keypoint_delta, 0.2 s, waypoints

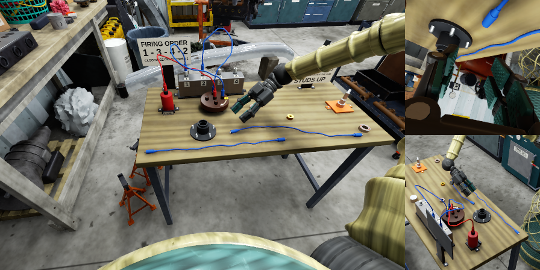R 160 512 625, -73 59 -35, 48 7 -88, 50. Base. Camera 619, 0 72 69, 100 0 0

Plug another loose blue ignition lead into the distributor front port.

R496522488498498511486490504 B500500500
